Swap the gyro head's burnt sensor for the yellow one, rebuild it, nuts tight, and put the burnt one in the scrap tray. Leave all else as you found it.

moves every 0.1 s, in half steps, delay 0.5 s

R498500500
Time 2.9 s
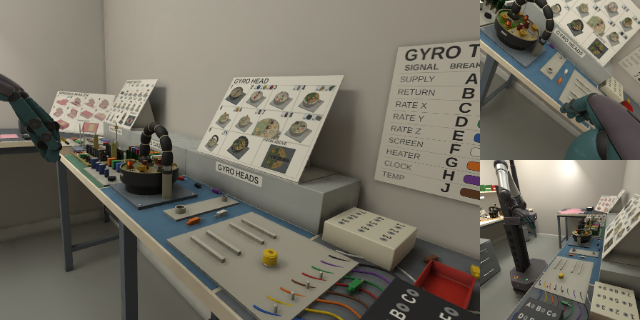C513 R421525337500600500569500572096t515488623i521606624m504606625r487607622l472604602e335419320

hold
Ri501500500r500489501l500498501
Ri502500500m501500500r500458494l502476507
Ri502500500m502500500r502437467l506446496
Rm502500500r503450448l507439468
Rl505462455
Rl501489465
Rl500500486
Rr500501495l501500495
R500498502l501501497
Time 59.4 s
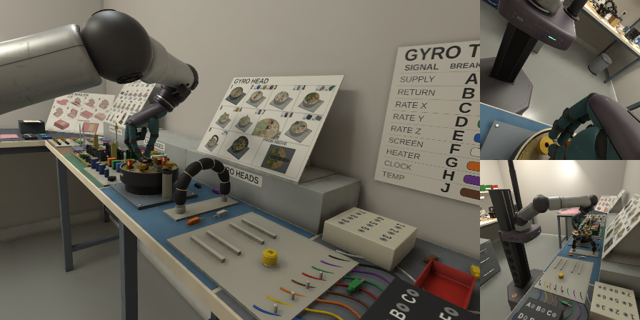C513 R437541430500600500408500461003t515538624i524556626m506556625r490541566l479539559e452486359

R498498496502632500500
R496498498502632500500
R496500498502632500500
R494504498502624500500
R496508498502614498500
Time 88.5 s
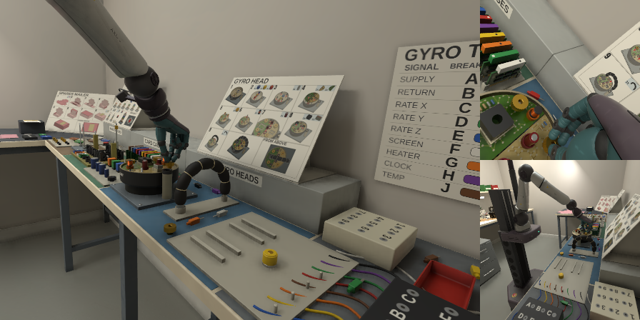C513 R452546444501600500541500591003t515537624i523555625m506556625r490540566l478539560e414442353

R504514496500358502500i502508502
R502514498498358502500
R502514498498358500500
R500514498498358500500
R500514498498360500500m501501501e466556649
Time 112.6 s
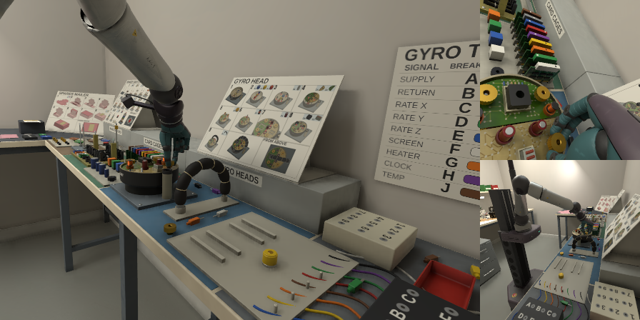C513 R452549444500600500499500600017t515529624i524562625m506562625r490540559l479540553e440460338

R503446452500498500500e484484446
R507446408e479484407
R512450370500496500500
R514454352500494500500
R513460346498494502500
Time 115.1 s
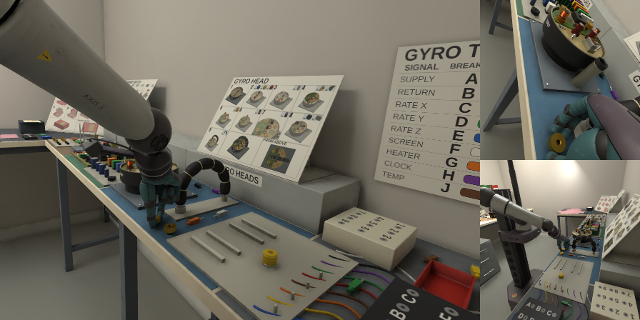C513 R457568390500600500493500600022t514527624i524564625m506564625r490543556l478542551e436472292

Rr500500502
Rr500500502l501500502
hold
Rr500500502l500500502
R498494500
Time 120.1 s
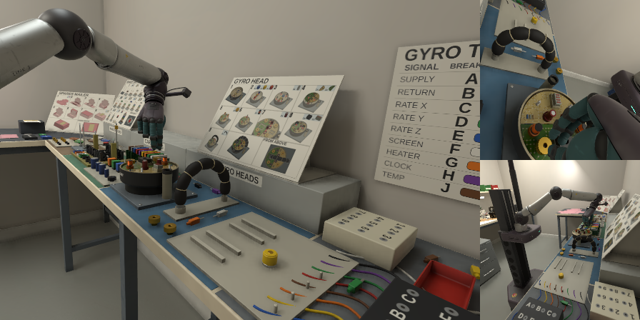C513 R438540460500600500518499402005t515537625i523556625m506556625r490541566l478539559e406474403

R496522498502382502500e476418449
R496522498500368502500i501502501e478414437
R494520498498364500500t500501499e486416426
R494520496498364502500i502504502m500503502e496420418
R494520496498366502500t500502499e503430414
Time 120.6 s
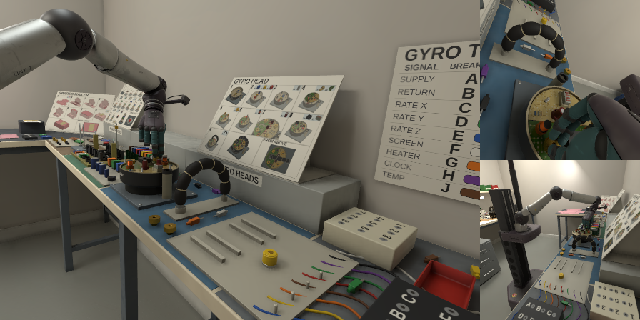C513 R439547459501600499531499405003t515537625i523555625m506556625r490541566l478539559e407474403

R494520494498366502500i502506502e511440412
R496518492498366502500t500503499m500504502e519452411
R496518490498368502500i502507502e531464413
R498516490498374502500t500504500i502507503e546478421
R498516490498384502500t500502500i501505502m500503502e566498428
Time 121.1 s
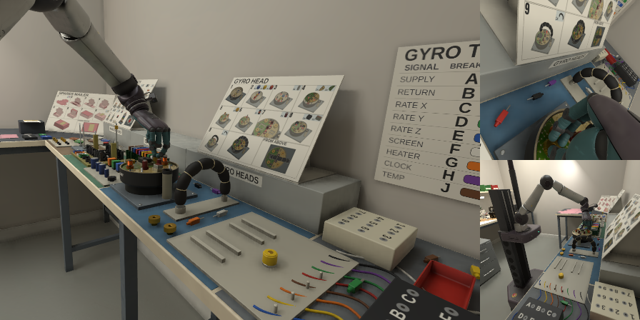C513 R439547459501600501596499472003t515536624i523553624m506555624r490541566l478539559e403455388

R500516490498392502500t500505498i500501500m500499499r500500499e596520429
R502518492498396500500t501510497i499496499m500495498r500500497l501500497e632550424
R502518492498398500500t500507498i499497499m500496499e662586419
R504516492498398502500t501509497i499496499m500496499r500500497
R506516492498396502500t502507498m500499500r500500497l500500498
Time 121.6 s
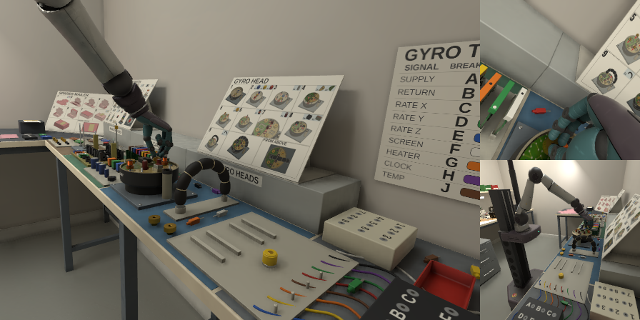C513 R438547459500600500577500564003t515537624i524555625m506556625r490541566l478539559e407444369

R506516492498392502500t502505498i500498500m500501500r500500497l500500498
R506514494498382502500t501504499m500502501r500500497l500500498
R506514494498372502500t500503499i500499500m500502501r500501498l500501499e579678536
R508514494498366502500t500502499e544654575
R506514496498364502500t500501500i500499500m500501501r500501501l500500501e507612606
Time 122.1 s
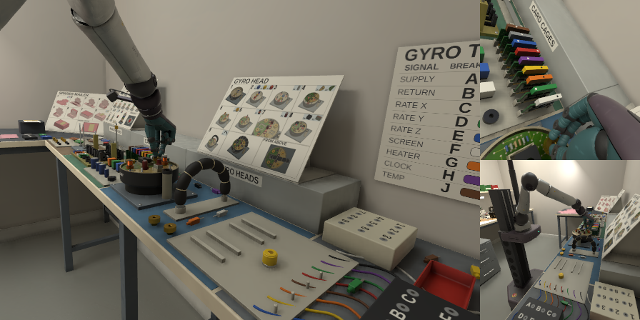C513 R438546459501600500510500600000t514538624i523555625m506551623r490540563l479540556e433455352

R506514496498366500500i500499500r500500502l500499502e480578629
R504514498498366500500t500498501i500500501m500503501r500499505l500499504e454550645
R504514498498366498500t500497501r500499505l500499504e436538650
R504504498498382498500r500499503l501500503
R502476498498422498500r500500502
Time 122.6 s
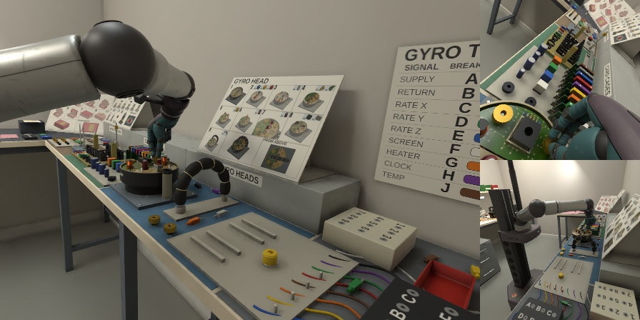C513 R439546459500600501427500569000t515540623i524556625m506553624r490541560l479540554e456491352

R502456496i500500499
R500456496
R500474494
hold
hold
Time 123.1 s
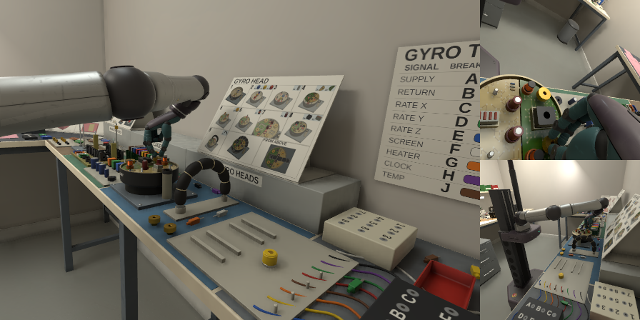C513 R439546459499600501402500481004t515537625i524557626m506556626r490540565l479539559e447502380

R498506498500548500500
R498510498500598498500e565498398
R500510494500634500500
R498502492502644502500
R496498494502646502500
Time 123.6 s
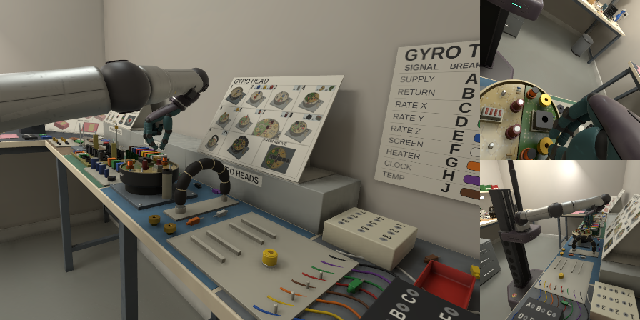C513 R440540459500600500404500472004t515537625i524556625m506556626r490540566l479539559e443499386

R496498494502646502500e508410368
R496498496504642500500
R496498496504634500500
R494500498504624500500
R496500498504616500500e369334520
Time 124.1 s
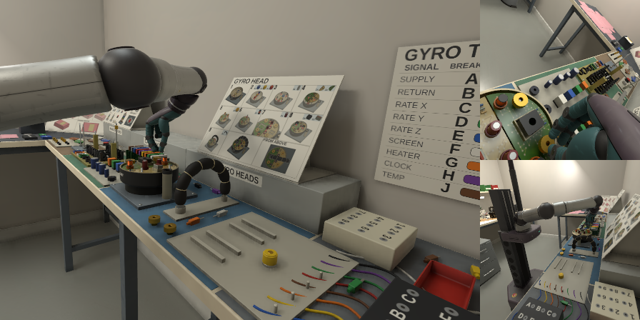C513 R439542459501600499411502547004t515537625i524556625m506556626r490540566l479539559e454496365

R496500500502612498500
R498496498502610498500
R498492500504610498500e340410577
R500488500504612496500e368448576
R502490500504622496500e402480581
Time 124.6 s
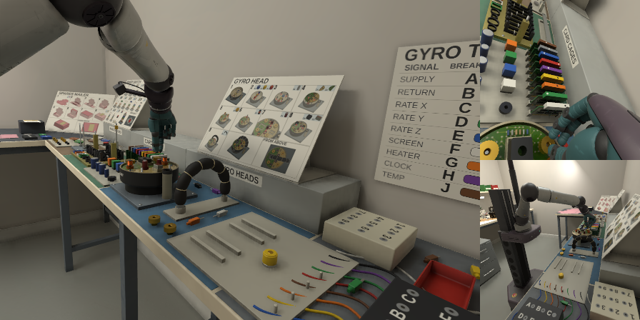C513 R438542458500600498492502600004t515537625i524556625m506556626r490540566l479539559e446469346

R502492502502632496500
R502494502502640496500
R500496502500644496500
R498496502500646498500e483566613
R498498500498648498500
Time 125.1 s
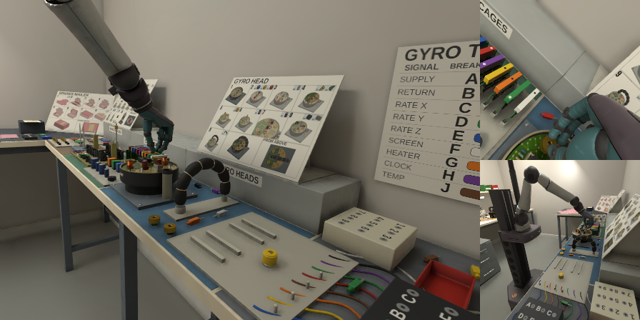C513 R438543458499600499568502573004t515537625i524556625m506556626r490540566l479539559e414444360

R498506500498646498500
R500514498498646500500e513608604
R498524500498646500500e527620591
R500530498498618500500e530606569
R500528496498534500500e511542526
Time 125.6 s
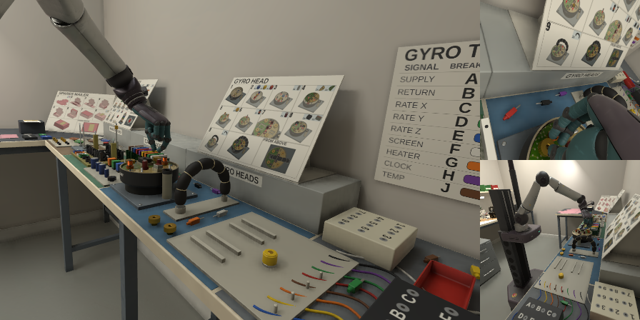C513 R438542459499600501597501477004t515537625i524556625m506556626r490540566l479539559e404450381

R498518494498448500500e491472482
R496512496500390500500i500501501e481426451
R496512496500370502500e484414434
R496512496498366502500m501503501e490414422
R496512496498364502500i501503501e497420414
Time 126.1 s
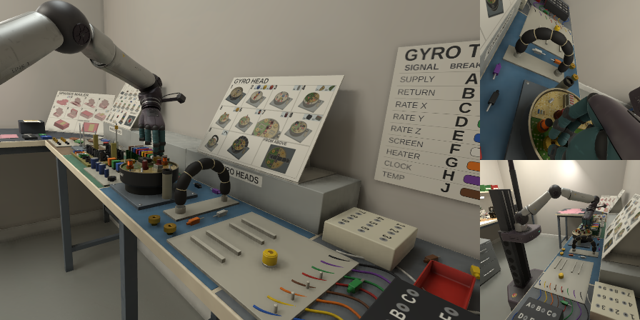C513 R439546460500600500532500405004t515537625i524556625m506556625r490540566l479539559e407471401

R496512496498364500500t499501500m501504502e505430410
R496512494498364500500t499501499i502505502e513440406
R498512494498364500500m500504502e521452407
R498512492498366502500t499502499i502506502e533464411
R498512492498374502500t500501500i502507503m500505503e548482419
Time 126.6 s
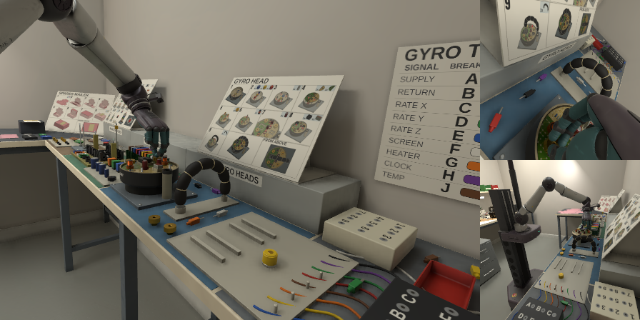C513 R439547459500600500590500456002t515537625i523554624m506554624r490540566l479539559e404459391

R498514492498380502500i502508503e572502424
R500516494500388502500m500505502e604528427
R500516494500394502500t500499500i502508502e638560424
R502518494500398502500e662598421
R502516494498396502500i502509503e672640425
